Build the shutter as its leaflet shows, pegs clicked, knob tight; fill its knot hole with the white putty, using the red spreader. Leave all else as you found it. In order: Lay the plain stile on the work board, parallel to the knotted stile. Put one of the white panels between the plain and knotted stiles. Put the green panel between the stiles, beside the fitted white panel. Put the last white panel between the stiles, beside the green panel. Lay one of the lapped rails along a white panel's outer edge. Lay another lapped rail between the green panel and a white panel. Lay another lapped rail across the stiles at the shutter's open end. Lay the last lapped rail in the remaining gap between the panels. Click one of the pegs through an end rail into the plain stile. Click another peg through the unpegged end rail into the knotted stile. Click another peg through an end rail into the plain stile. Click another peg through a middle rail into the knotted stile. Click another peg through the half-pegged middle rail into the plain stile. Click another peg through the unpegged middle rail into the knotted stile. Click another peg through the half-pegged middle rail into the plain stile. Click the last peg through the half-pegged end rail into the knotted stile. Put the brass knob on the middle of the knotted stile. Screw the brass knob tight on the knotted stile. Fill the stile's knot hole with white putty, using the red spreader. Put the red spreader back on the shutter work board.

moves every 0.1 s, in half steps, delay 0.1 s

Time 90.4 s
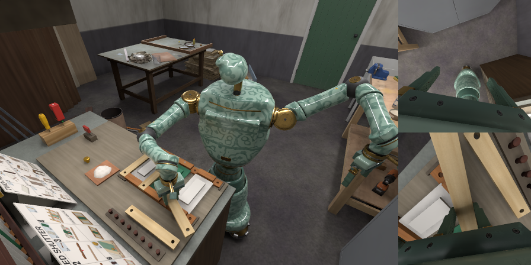C537 R476686376500600498411499454039e439648437 L657655379499600500410499457110e670586450

R579498536497568499500e506480487
R579500536497568499500
R579502536497566499500
R579504537497568499500
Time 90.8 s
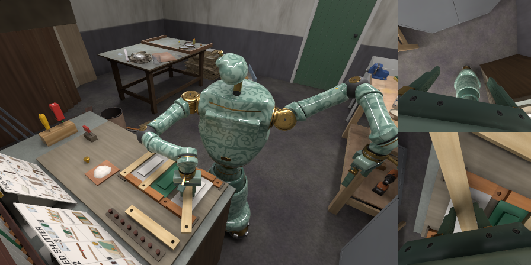C537 R495686384499600496401499511039e441642433 L657655379499600500410499457110e670587450

R577506536497566499500
R576510534499558498500e535484472
R571514532499546498500e539494473
R549520522497526499500
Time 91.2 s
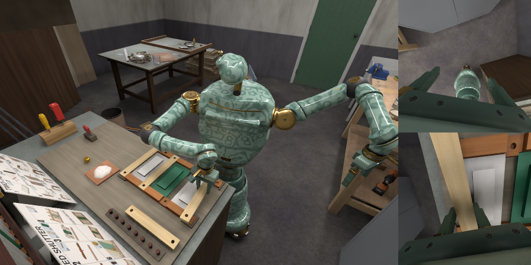C537 R510688391497600496413500549039e447638428 L657655379499600500410499457110e670587450

R525520511498508501500
R508514506500502500500
hold
hold
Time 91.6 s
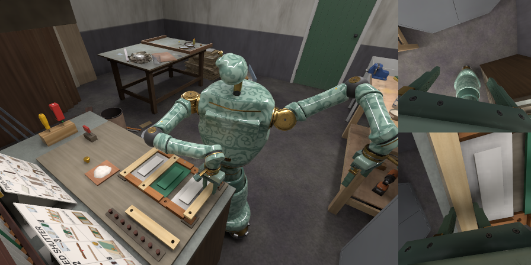C537 R515692393497600495417500556039e451639426 L657655379499600500410499457110e670587450

hold
R500500500
R500504500
R501508502
R501510502497500499500
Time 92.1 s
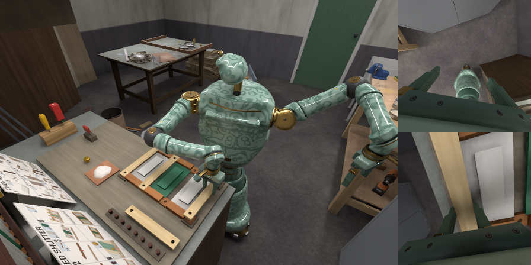C537 R515693393497600495417500556039e451640426 L657655379499600500410499457110e670587450

R501508502
R501508502
R501508502
R501508502502500499500
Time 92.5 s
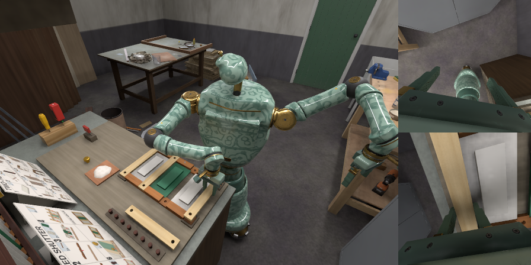C537 R515695393498600495417501556039e451642426 L657655379499600500410499457110e670587450

R501508504504500499500
R501508502503500497500
R500508500503500497500
R499508498503500497500
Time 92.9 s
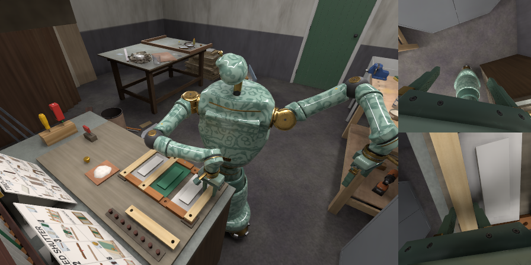C537 R515698393500600498417501556039e451644427 L657655379499600500410499457110e670587450

R500506500504500499500
hold
R498502501498500501500
hold
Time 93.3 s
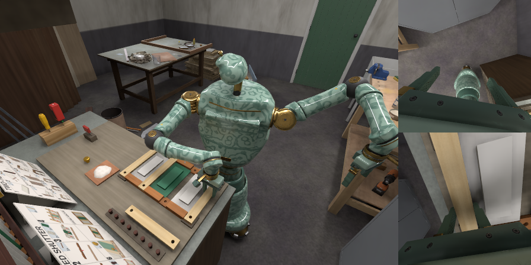C537 R515698393501600500417501556039e451645427 L657655379499600500410499457110e670587450

hold
R500498500
hold
R500498500500500500500
hold
R501500502500500500510
R501500502500500500507
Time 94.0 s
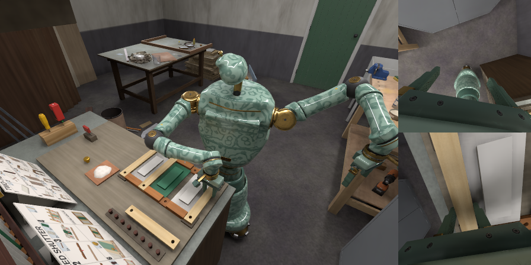C537 R515698393501600500417501556039e451645427 L657655379499600500410499457110e670587450

hold
hold
R498494501
R498482501
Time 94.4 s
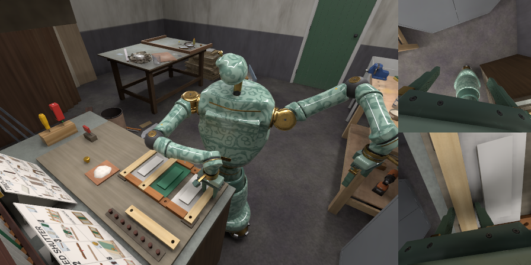C537 R515698393501600500417501556046e451644427 L657655379499600500410499457110e670587450

R492466494500504500500
R475450481500514500500
R457448465503528497500
R443462453506546494500
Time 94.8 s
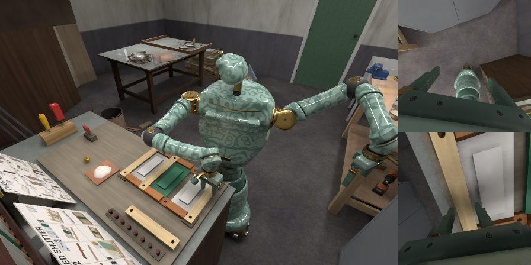C537 R513691391501600499420501560046e449639427 L658655379499600500410499457110e670587450

R432476446508560491503e477484514
R431484442507566489500e478494516
R431490442505566490500e483494512
R431494442503566491500e485494511
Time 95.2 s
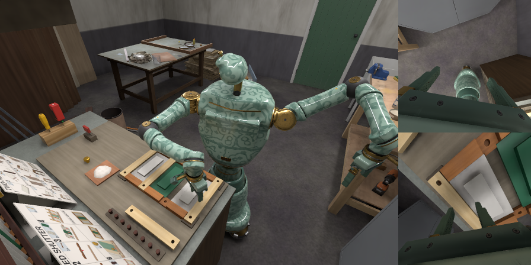C537 R499685380508600504451501587049e444634430 L657655379499600500410499457110e670587450

R430496441501566491503e490498507
R432496440501566489500
R432496440498564488500
R432498438496564489500
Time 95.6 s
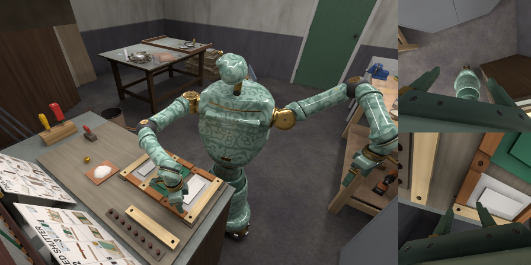C537 R481684365518598499507499600052e442633432 L657655379499600500410499457110e670587450

R429502437497564490500
R432506440496554493500
R441510448494540496500
R461516464495520497500
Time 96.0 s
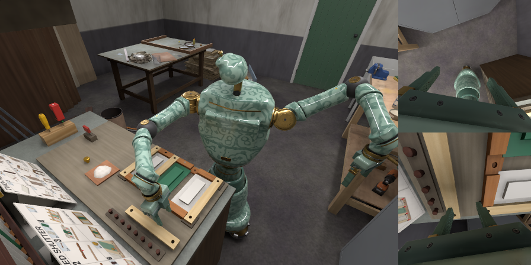C537 R466685352523597488549499587052e445634430 L657655379499600500410499457110e670587450

R479516481498506501500
hold
hold
hold
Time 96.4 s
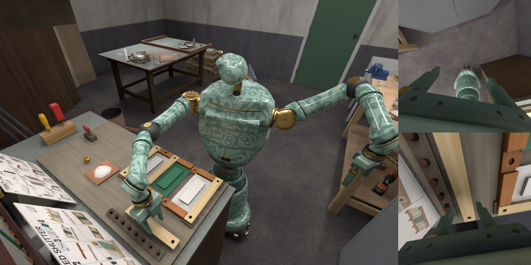C537 R462688348522597486554499584052e447635428 L657655379499600500410499457110e670587450

hold
R500506500
R500512500
R503522501498500501500
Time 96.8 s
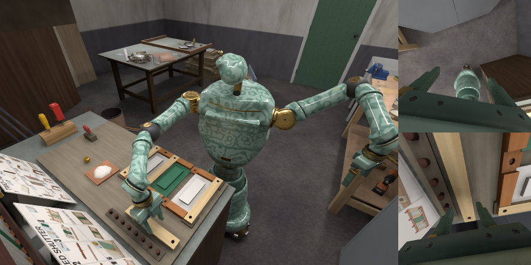C537 R462689348522597486554500584052e447636428 L657655379499600500410499457110e670587450

R503530501
R501534502
R500530500
R500522500
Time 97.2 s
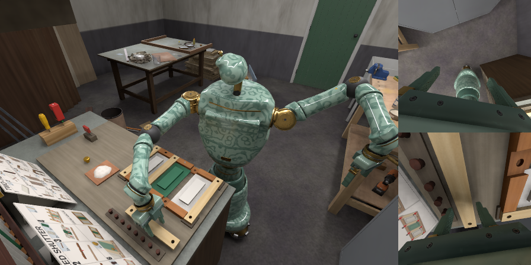C537 R462695348522597486554500584052e447639429 L657655379499600500410499457110e670587450

R501516502
hold
hold
hold
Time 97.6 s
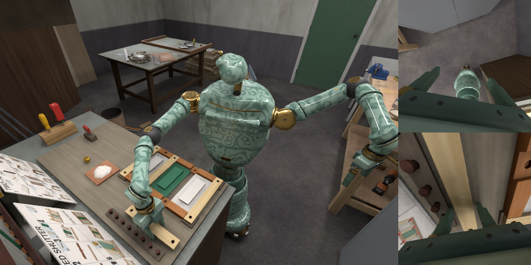C537 R462698349522597486554500584052e447641429 L657655379499600500410499457110e670587450

R500498500500502500478
hold
hold
hold
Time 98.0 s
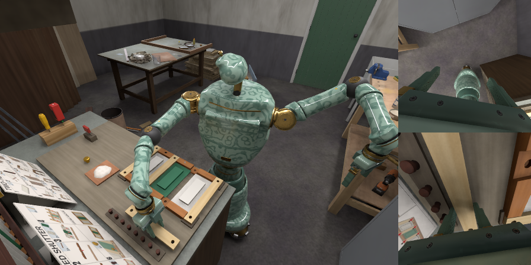C537 R462698348522597485555500584039e447641429 L657655379499600500410499457110e670587450

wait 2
R501484502
R501468504500498500500
R507454521500490500500
R515448541501480502500
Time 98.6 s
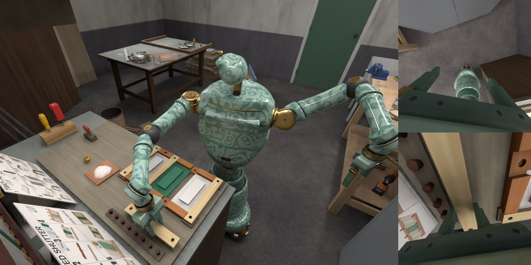C537 R462694349522597486553501585039e446639429 L657655379499600500410499457110e670587450

R523458566501462502500
R531476584503442501500
R533488590503434501500
R534494592503432501500
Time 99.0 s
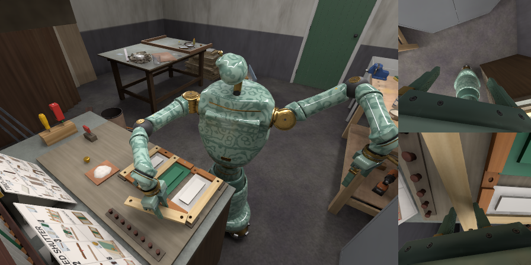C537 R468686364524597493522502597039e437636437 L657655379499600500410499457110e670587450

R534498592503430503500
R534500592503430503500
R531502591503432501500
R531504591501432502500
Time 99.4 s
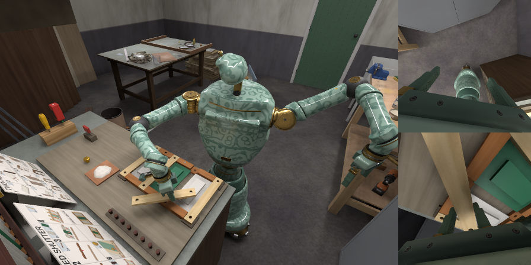C537 R475686384522597505471501596039e430637444 L657655379499600500410499457110e670587450

R531504591501430502500
R531506589501432502500
R530512587501440502500
R528518579503454501500
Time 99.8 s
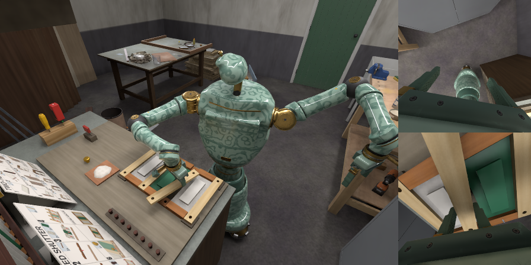C537 R482687403515598514428502569039e427638449 L657655379499600500410499457110e670587450

R520522556503472501500
R512522530
R506514511500498500500
R501504504
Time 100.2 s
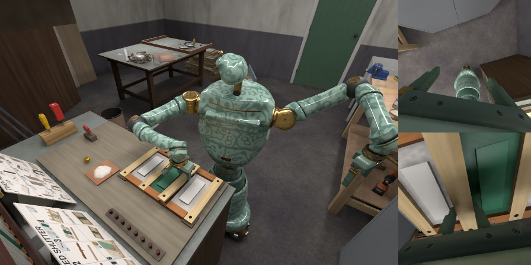C537 R486692413512598517417500556039e425641451 L657655379499600500410499457110e670587450

hold
hold
hold
R500502500501500497500
R501506502
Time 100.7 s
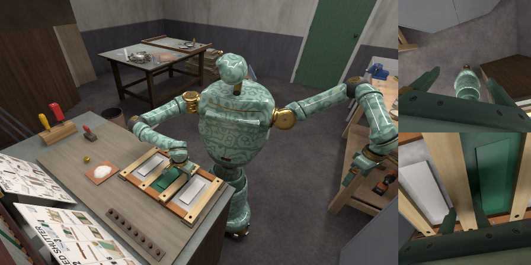C537 R486692413512598517417501556039e425641451 L657655379499600500410499457110e670587450

R499508503e501516504
R499508503500500500500e501516504
R501510502e501508502
R503508501
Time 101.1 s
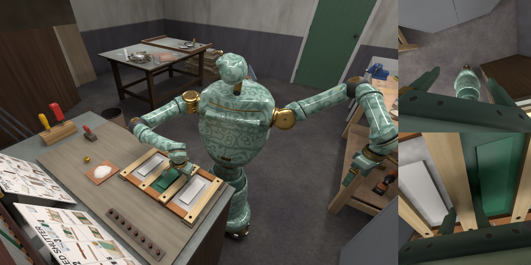C537 R486694413513598518417501556039e425644452 L657655379499600500410499457110e670586450

R503508503502500499500
R501508504
R501508502503500497500
R500508500503500497500
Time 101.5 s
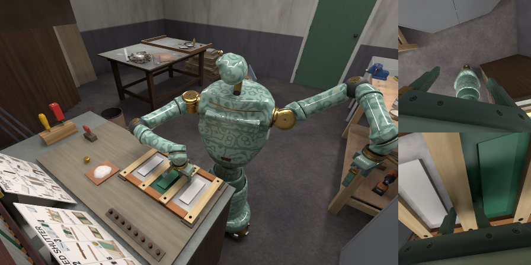C537 R486696414514597519417501556039e426645452 L657655379499600500410499457110e670586450

R499508498503500497500
R497506499503500497500
hold
R501502502
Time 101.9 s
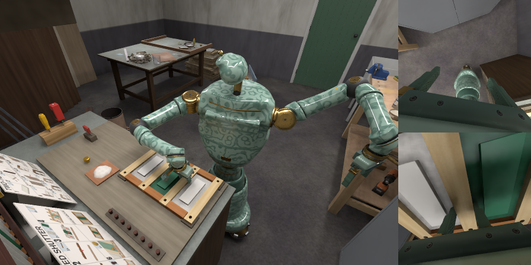C537 R486698413516596521417501556039e426646452 L657655379499600500410499457110e670586450

hold
hold
R500498500
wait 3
R500500500500500500513
hold
hold
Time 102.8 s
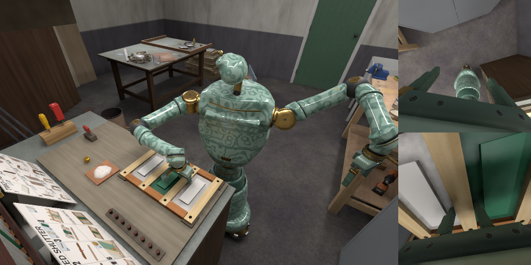C537 R486698413516596521417502556052e426646452 L657655379499600500410499457110e670586450

hold
R501494502
R501484502
R498470494
R494454475499500503500
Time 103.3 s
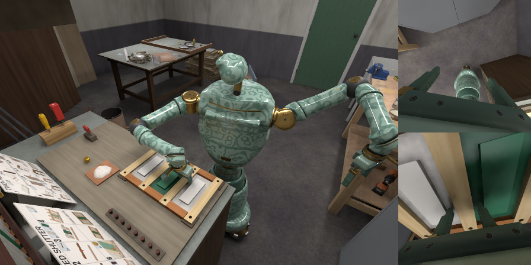C537 R486696413516596521417502556052e426645452 L657655379499600500410499457110e670586450

R488448451494500506497
R482462426485500511500
R478476406479500513492
R475486397475500514500e530500463
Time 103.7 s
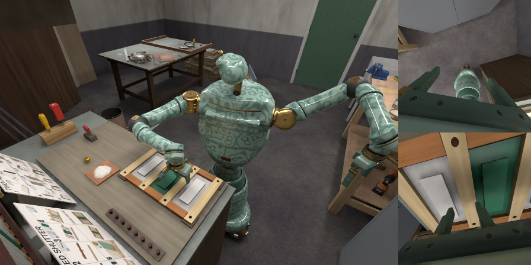C537 R484687403512598516417501556049e428638447 L657655379499600500410499457110e670586450

R477492396474500517494e533510464
R477494396472500517500e534510464
R474496395472500517494e537510465
R474496395474500517500e540514466
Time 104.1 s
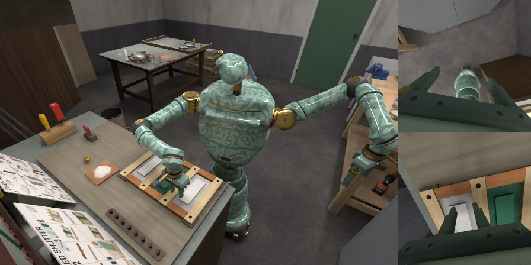C537 R478685380500600498417501556037e435638438 L657655379499600500410499457110e670587450

R474496395472500517497
R476496394472500517500
R476496394473500519500
R475500397473500519500
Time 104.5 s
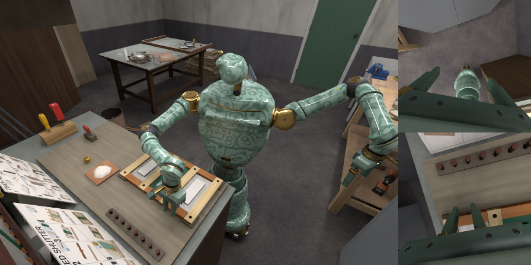C537 R472684354486597478417500556028e448641428 L657655379499600500410499457110e670586450

R476502399474500517500
R478504406479500513500
R482508420484498509500
R490514449489498506500
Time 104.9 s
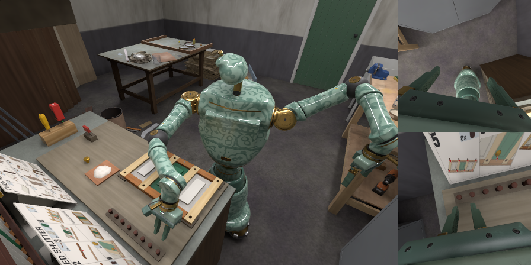C537 R467685335476591465417500556028e458641423 L657655379499600500410499457110e670586450

R494514475
hold
R499502498
hold
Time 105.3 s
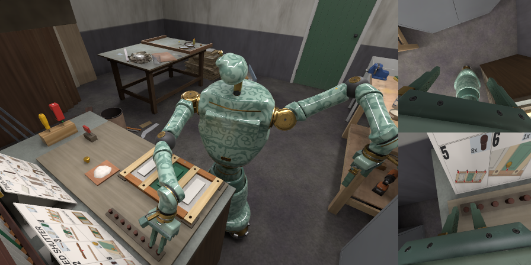C537 R465687328474589461417500555028e465641420 L657655379499600500410499457110e670587450

hold
hold
R498506501
R498514501502500499500
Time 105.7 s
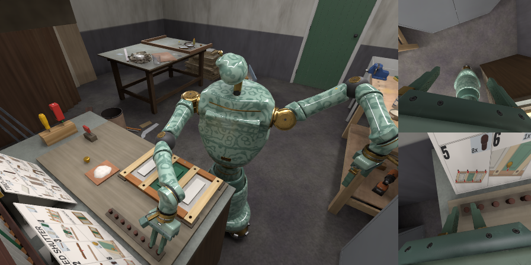C537 R465688327474588461417500555028e465641420 L657655379499600500410499457110e670587450

R500526500
R500534500502500499500
R498528501
R501518502
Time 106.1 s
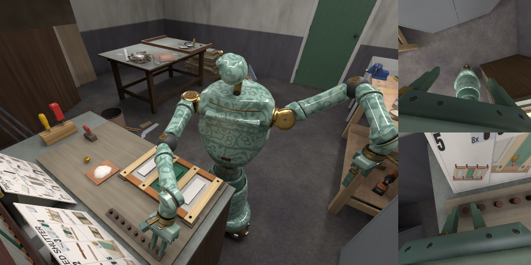C537 R465694327475589462417500556028e467644419 L657655379499600500410499457110e670587450

R501508502
hold
hold
R500498500500500500478
hold
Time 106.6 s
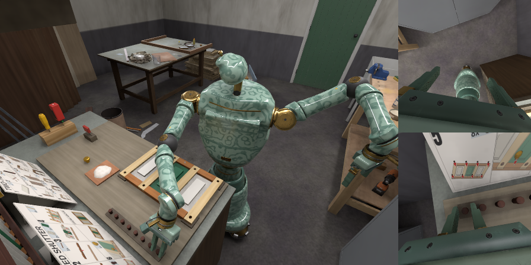C537 R465695327475589462417500555028e467644420 L657655379499600500410499457110e670587450

hold
hold
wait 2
R501484502
R504468505
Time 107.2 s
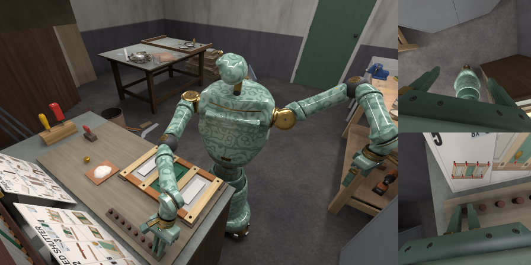C537 R465695327475589462417500556014e467644419 L657655379499600500410499457110e670587450

R519454525
R537450549e445492520
R551460568
R561476579500502500500
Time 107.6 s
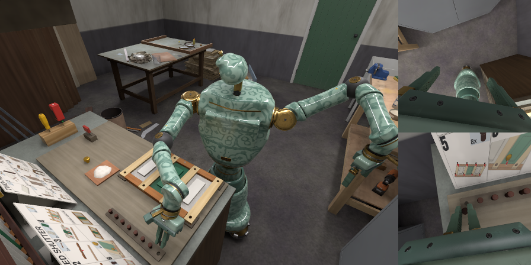C537 R469686333474589462417500555014e460642422 L657655379499600500410499457110e670587450

R568488585
R568496587
R564504582502500499500
R559512573
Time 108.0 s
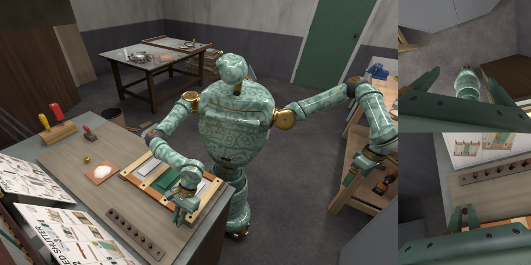C537 R484682350474588461417500556014e452644426 L657655379499600500410499457110e670587450

R542520552
R519524525
R506518511
R501506504500500500500
